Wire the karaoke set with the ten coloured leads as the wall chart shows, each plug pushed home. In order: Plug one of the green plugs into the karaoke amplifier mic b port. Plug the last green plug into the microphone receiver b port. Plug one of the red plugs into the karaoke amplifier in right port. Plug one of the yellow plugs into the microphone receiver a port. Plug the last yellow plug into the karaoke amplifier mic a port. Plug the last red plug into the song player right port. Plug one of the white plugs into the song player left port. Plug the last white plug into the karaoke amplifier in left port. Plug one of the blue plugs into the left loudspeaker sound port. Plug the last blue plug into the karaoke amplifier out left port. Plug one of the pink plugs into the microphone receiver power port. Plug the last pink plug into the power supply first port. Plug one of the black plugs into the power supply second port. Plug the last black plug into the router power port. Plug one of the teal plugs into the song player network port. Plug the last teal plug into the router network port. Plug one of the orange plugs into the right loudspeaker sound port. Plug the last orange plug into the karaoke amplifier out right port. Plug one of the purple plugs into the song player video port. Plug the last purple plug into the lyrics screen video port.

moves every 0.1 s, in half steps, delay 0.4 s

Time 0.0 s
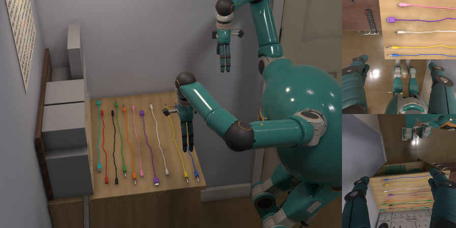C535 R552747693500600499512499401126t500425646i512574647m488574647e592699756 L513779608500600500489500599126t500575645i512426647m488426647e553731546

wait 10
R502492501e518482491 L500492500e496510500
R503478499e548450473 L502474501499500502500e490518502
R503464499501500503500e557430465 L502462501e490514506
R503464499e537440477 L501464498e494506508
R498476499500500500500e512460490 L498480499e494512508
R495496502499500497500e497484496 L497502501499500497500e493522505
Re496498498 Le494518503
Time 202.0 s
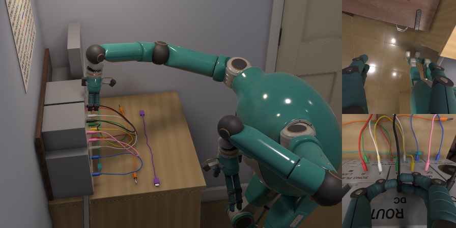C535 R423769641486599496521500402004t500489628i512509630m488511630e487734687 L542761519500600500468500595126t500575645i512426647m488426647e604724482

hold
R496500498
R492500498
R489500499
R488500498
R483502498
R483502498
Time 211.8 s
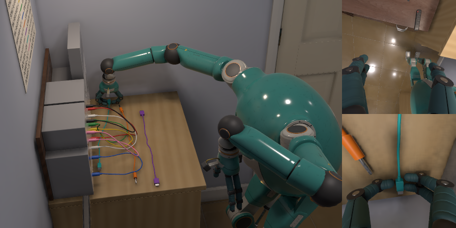C535 R424825728492598517401494489018t500482629i512517630m488517631e502754722 L542761519500600500468500595126t500575645i512426647m488426647e604725482

Ri500496501m500501499
hold
Ri500497501
Ri500497502
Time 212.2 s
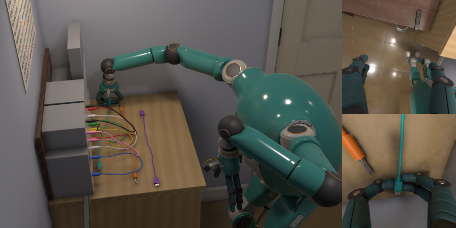C535 R424825728492598516401494489011t500484628i512513629m488512631e502754721 L542761519500600500468500595126t500575645i512426647m488426647e604725482

Rt500504500i500499501m500497499
Rt500513494i500493496m500490494
Rt500521487i500486492m500483490
Rt500522485i500483490m500481488
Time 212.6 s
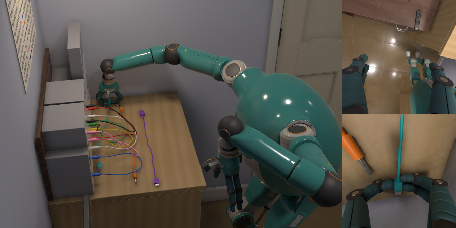C535 R424825728492598516401494489011t500483628i512510629m488513630e501755721 L542761519500600500468500595126t500575645i512426647m488426647e604725482

hold
R500506500t500522485m500480489
R500490500i500483490
R502468496t500522484m500479488
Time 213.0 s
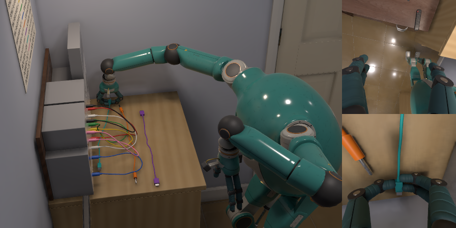C535 R424825728492598516401494489007t500486627i512508628m488513629e502755721 L542761519500600500468500595126t500575645i512426647m488426647e603725482

R517444480499500502500t500522484i500483490
R537432461t500519487i500485492m500482490
R554430440t500517489i500487493m500483491
R565434424498500499500t500520486i500485491m500481489
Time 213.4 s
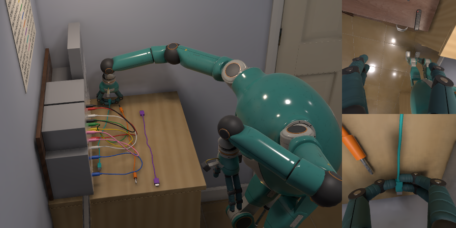C535 R424824728493598517401495489007t500486629i512508629m488513630e502754722 L542761519500600500468500595126t500575645i512426647m488426647e604725482

R573442414t500522484i500483490m500480488
R575452409t500524482i500481488m500478486e527462517
R576460402e521470511
R577468401t500524481e510478503
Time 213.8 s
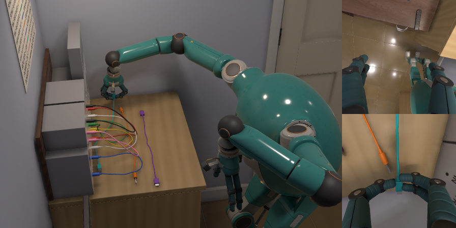C535 R433810718492598517401493489007t500486629i512508629m488512631e508745728 L542761519500600500468500595126t500575645i512426647m488426647e604725482

R576476400
R577480398496500498500
R575486397
R575490397
